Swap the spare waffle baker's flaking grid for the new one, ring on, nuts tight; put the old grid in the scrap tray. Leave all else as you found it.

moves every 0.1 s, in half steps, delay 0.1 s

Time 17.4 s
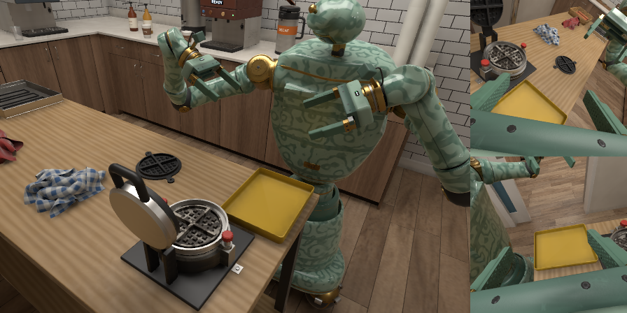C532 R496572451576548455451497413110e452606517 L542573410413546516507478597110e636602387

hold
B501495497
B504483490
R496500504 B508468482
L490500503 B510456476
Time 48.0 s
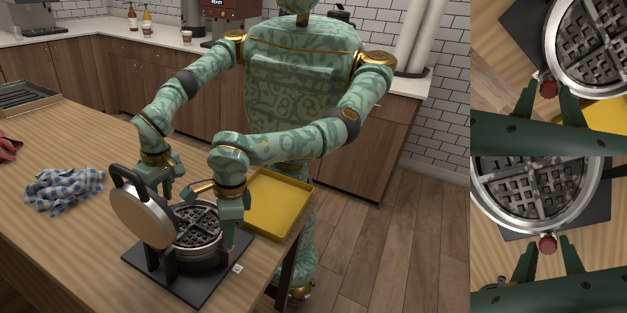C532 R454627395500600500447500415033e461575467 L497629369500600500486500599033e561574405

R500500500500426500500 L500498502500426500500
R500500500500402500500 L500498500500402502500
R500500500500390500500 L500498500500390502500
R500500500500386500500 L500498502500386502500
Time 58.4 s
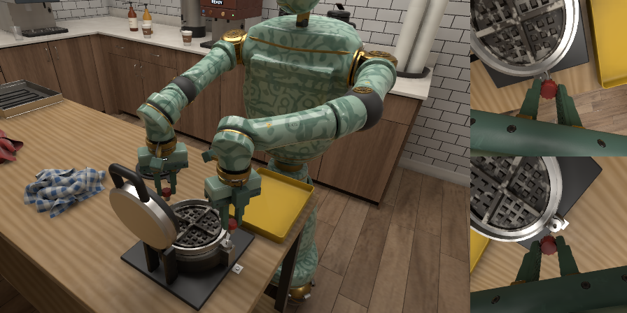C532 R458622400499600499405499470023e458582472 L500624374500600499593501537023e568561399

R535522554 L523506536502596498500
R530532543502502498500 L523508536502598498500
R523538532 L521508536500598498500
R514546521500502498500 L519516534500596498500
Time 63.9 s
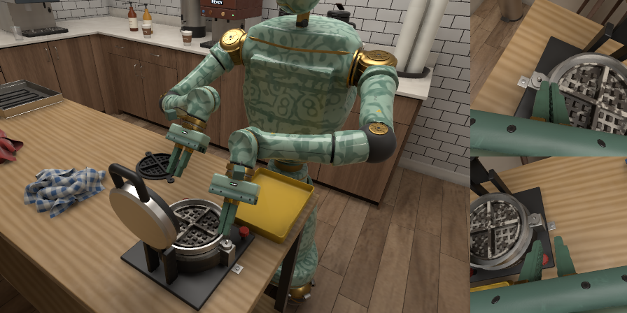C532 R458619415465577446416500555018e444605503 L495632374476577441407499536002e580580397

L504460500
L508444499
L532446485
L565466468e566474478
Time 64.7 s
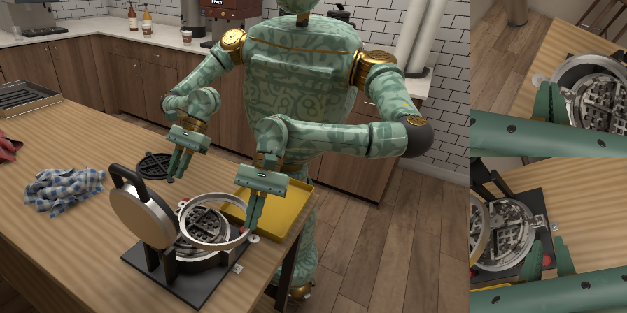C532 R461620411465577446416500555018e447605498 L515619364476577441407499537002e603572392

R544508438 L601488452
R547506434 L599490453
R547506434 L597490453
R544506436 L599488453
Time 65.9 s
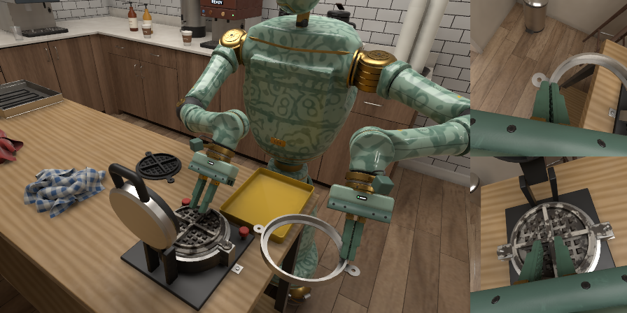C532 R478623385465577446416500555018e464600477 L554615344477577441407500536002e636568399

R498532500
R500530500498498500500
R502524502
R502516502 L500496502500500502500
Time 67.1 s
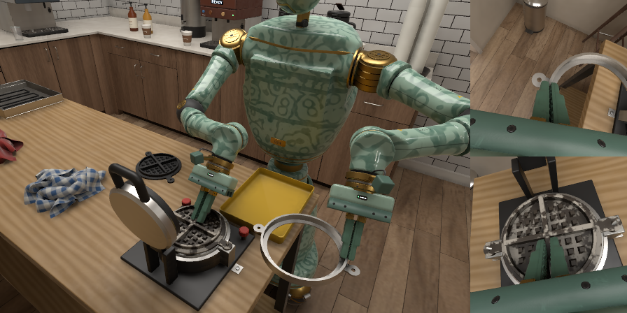C532 R477632385465576445415500553007e464602479 L554615345477577441407499536002e636568399

R500496500
R500484500
R504468502
R515454511500492500500 L502498502
R532450525498482500500
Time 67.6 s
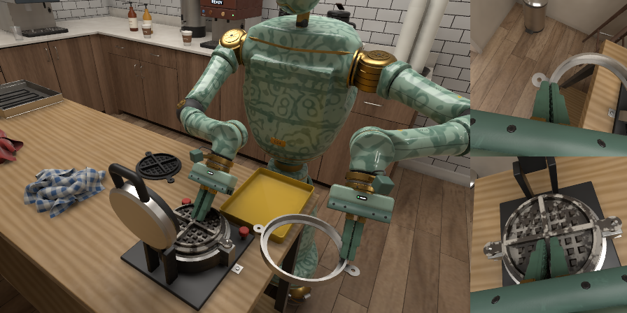C532 R477629385465576446415500553007e464601478 L554615344477577441407499536002e636568399

R561470550498464498500
R587494573500448498500e473532548
R593512577500444498500
R573516559500456498500
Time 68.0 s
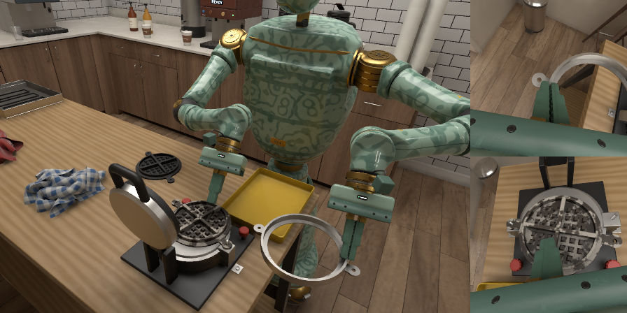C532 R488623394478576439406500534000e460604483 L555615345476577441407499536002e637568399

R535510530
R511504509502494500500
hold
hold
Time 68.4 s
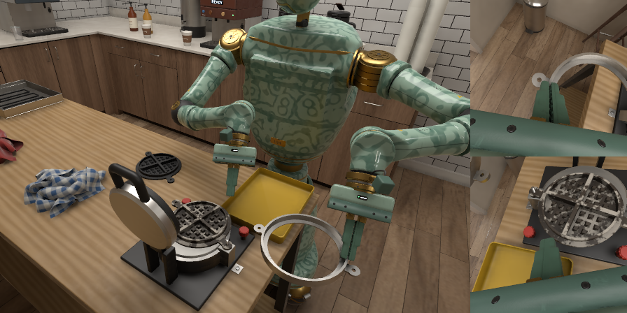C532 R498625401490576436401500515000e458607488 L555615345477577441407499536002e637568399

R483498488500520500518
R463498472500540500500
R446496457500560500500
R438496452502570500500
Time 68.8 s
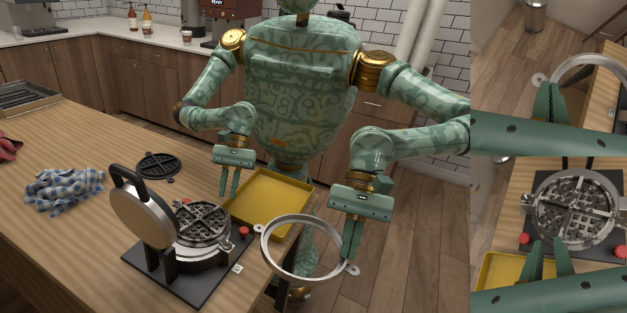C532 R494625398481576438404500529018e461607485 L554615345477577441407499536002e636568399

R444496458502566500500
R457496470500552500500
R475498486498530500500
R490498497
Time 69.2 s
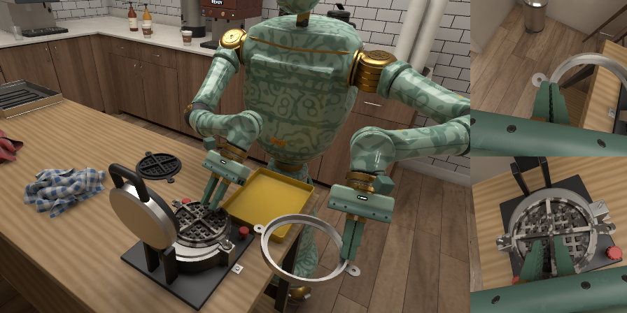C532 R482625389456577454428500569018e473603475 L555615344477577441407499536002e636568399

R498498502500502502500
hold
R500498500
R500500500
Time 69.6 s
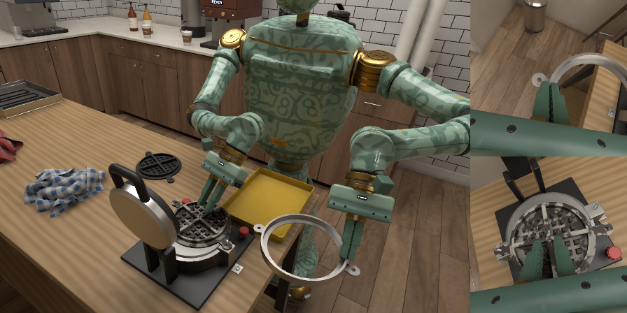C532 R481625389454577455429500571018e473603474 L555615345477577441407499536002e636568399

R500510500
R500520500500502502500
R500524500
R500524500
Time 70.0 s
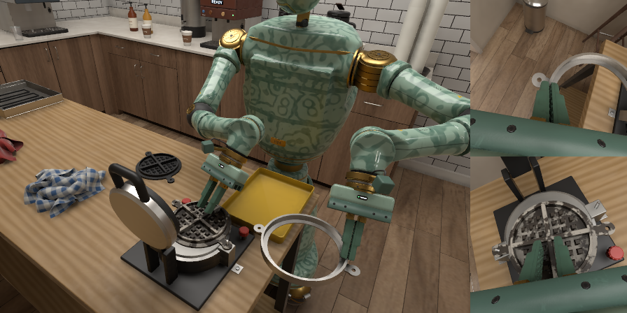C532 R481627388454576455430499571018e473603475 L555615345477577441407499536002e636568399

R500520502
R500514502
hold
hold
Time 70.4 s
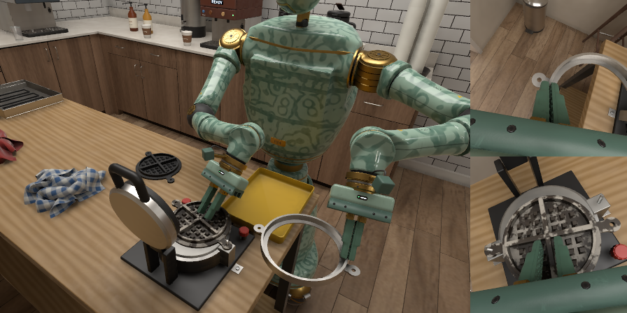C532 R481632388453576455430499572018e473604475 L555615345477577441407499536002e636568399

hold
R500500502500500500482
hold
hold
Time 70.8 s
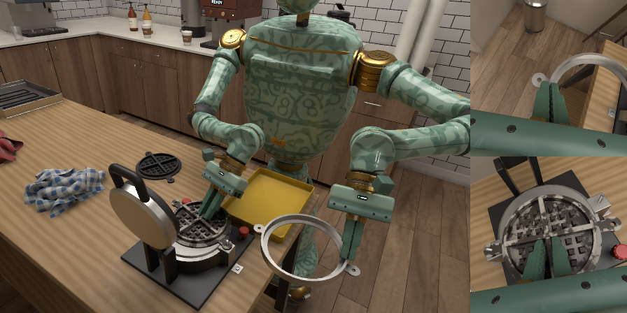C532 R481632388453576455430499572007e473604475 L555615345477577441407499536002e636568399

hold
R500494502
R500482502
R500466500
R502454500
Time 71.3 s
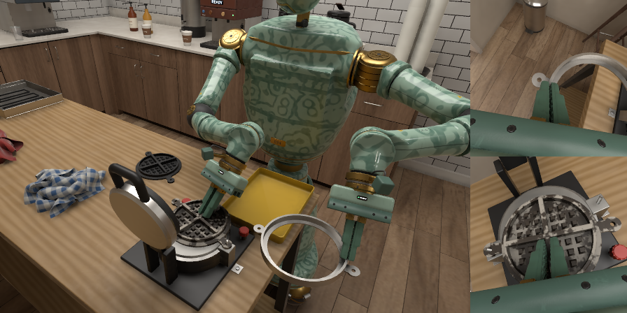C532 R481630388454577456430499572007e473604475 L554615344477577441407499536002e636568399

R511452511
R526456525498496502500
R546474541498480500500
R565494553500456500500
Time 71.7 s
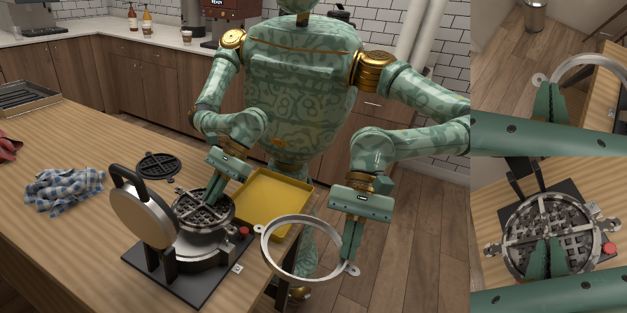C532 R486621393457576452426500567007e474606476 L555615344476577441407499536002e636568399

R574510561500440500500
R580516564500432500500
R582518566500430500500
R584518568500430500500
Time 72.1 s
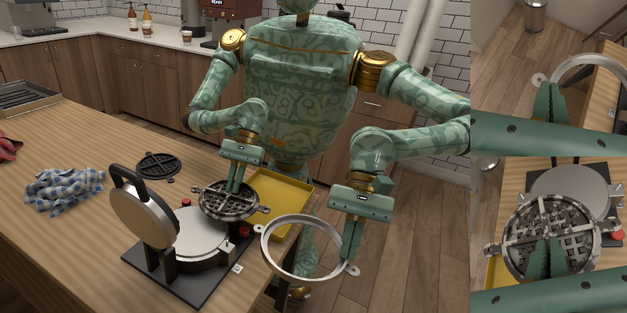C532 R500624404479576439405499532007e467610484 L554615345476577441407499536002e636568399

R584518570500430500500
R584518570498428500500
R576514566498434498500
R563512556500446498500e481504526
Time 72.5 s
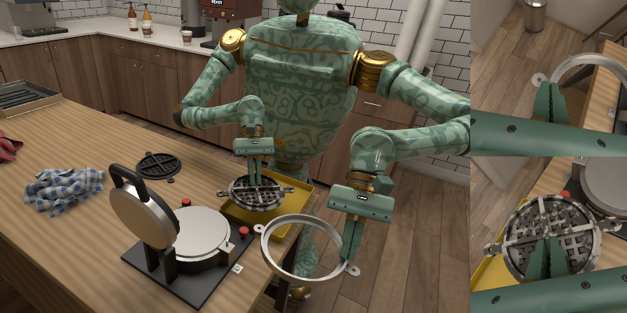C532 R519629419515576437403499476007e456611494 L554615345477577441407499536002e637568399

R542506540500464500500e490504517
R522502520
R505498507498496500500
hold
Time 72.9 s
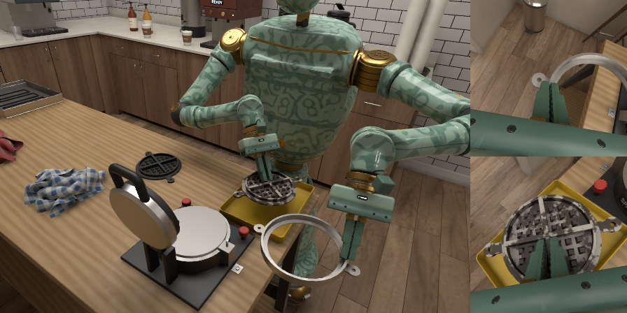C532 R525630424525576440408499461007e455611496 L555615345477577441407499536002e636568399

hold
R501516494
R503534488498500498500
R503548488
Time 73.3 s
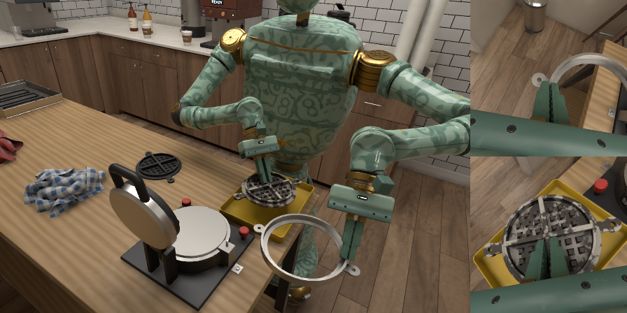C532 R525633423525576440408499461007e456612497 L555615345477577441407499536002e636568399

R501554494
R502548500
R502534502
R502520502
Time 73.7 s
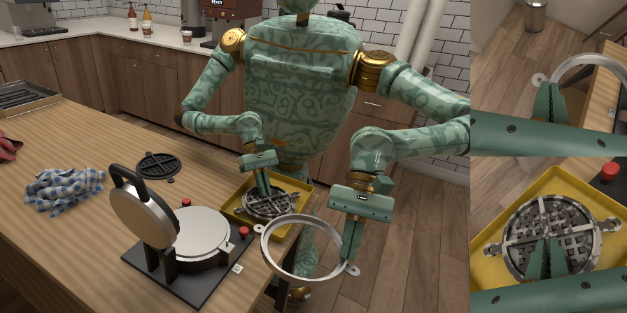C532 R525644422525576440408500461007e457616501 L554615345477577441407499536002e636568399

R500512502
hold
hold
hold
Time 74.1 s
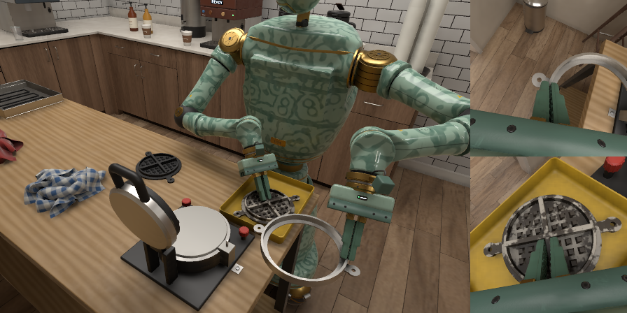C532 R525646422525576440408500461007e458616501 L554615345477577441407499536002e636568399

R500498500500500500511
hold
hold
hold
R502490502
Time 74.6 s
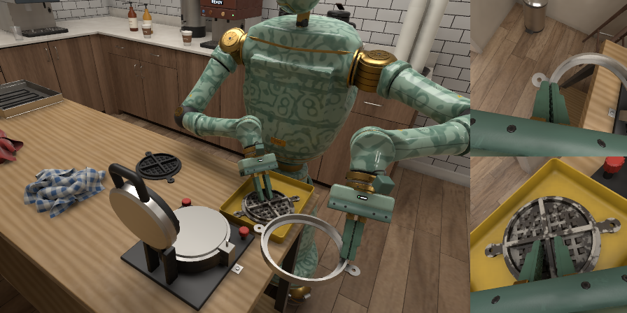C532 R525646422525576440408500461018e457616501 L555615345477577441407499536002e636568399

R500470502
R491448505500504500500e495490489
R479436512500510500500
R454446524500520500500
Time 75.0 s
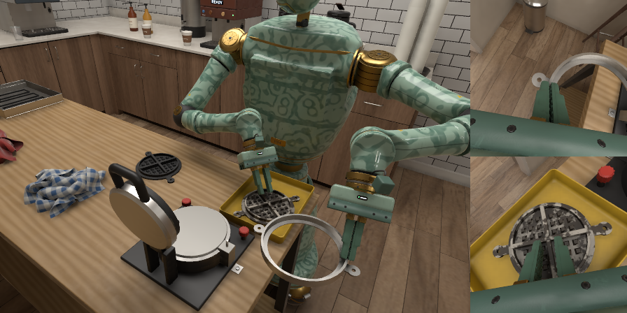C532 R523636423524576439407500464018e456614500 L555615345477577441407499536002e636568399

R424476541500534500500
R401500551502544500500
R392510556502548500500
R392510556502548500500e470504583
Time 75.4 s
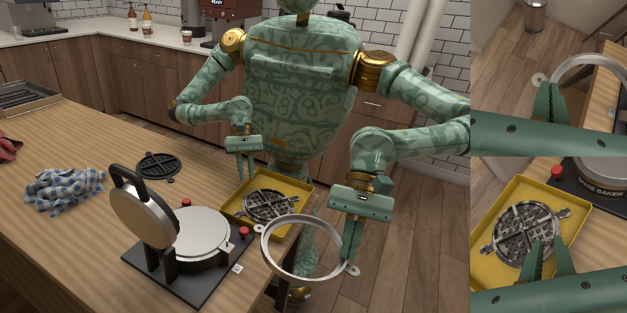C532 R504634433506576435400501491018e448613512 L554615345476577441407499536002e636568399

R394512556502548500500
R392512556502548502500
R390512556502548502500
R390512556500548500500
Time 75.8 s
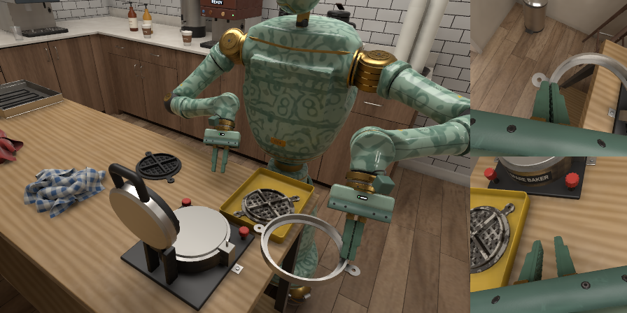C532 R485636443487576437402500521018e444613525 L555615345476577441407499536002e637568399

R392512558500548500500
R392510560502548502500
R394510562502548502500
R395512566502548500500
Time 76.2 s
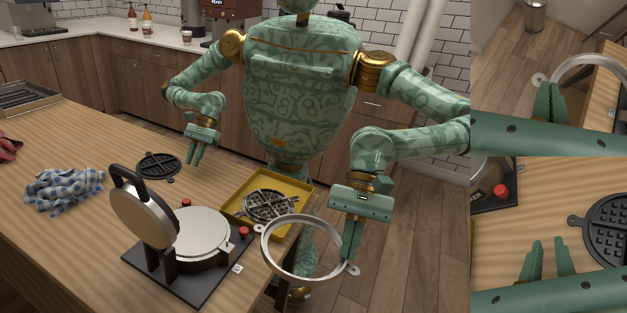C532 R463638455467576445415501553018e438607540 L555615345476577441407499536002e637568399

R399512571502548500500
R409510568502544500500
R426508559502536502500
R452506542502524502500
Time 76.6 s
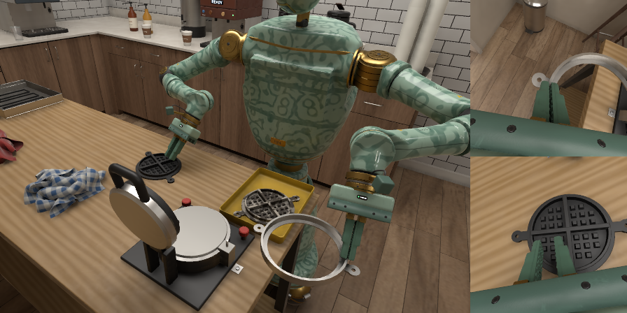C532 R443640468451577458436501577018e435597553 L554615345476577441407499536002e637568399

R478502520502512500500
hold
hold
hold
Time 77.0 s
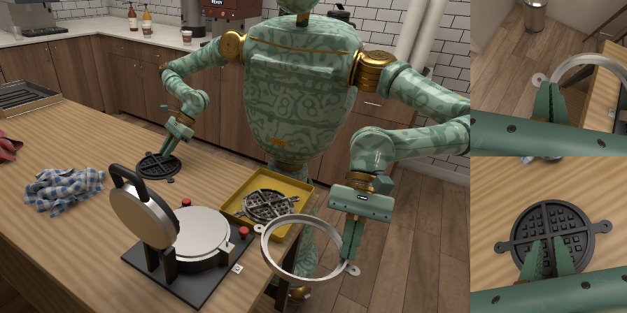C532 R438640472448577463442500582018e434593557 L555615345477577441407499536002e637568399

hold
hold
R500502500
hold
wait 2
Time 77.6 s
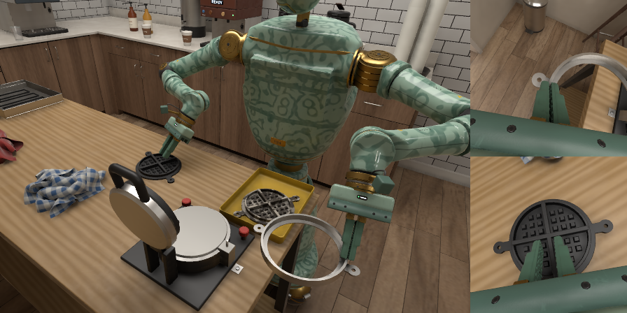C532 R438641472448577463442500582018e434593556 L554615345477577441407499536002e636568399

R498508498500500502500
R494520495500502502500
R494524495500502502500
R498522498
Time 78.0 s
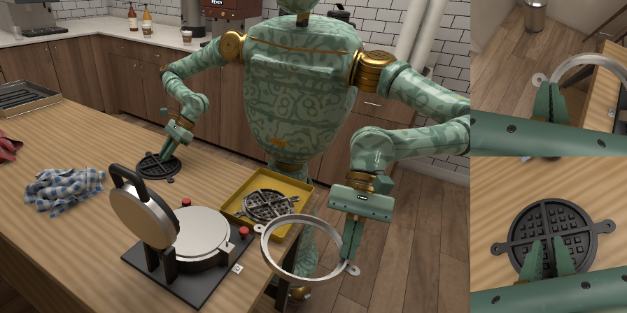C532 R437644471447576464443499582018e435596556 L554615345477577441407499536002e636568399

R500518500
R500514502
hold
hold
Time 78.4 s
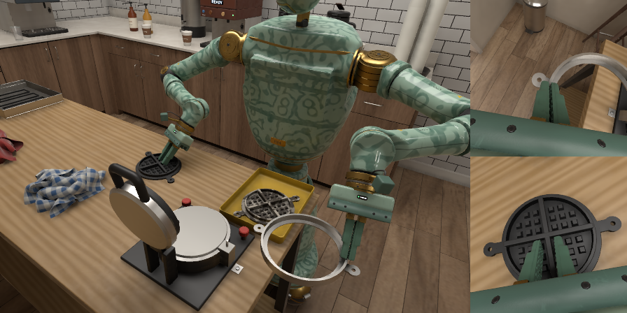C532 R437647471446576464443499582018e435597556 L554615345477577441407499536002e636568399

hold
R502500500500500500482
hold
hold
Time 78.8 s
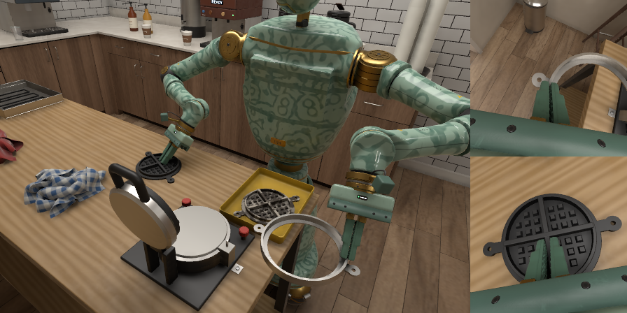C532 R437647471446576464443499582007e435597556 L555615345477577441407499536002e636568399

R500500500
R500490500
R502476496
R508458483
R520448464498496502500
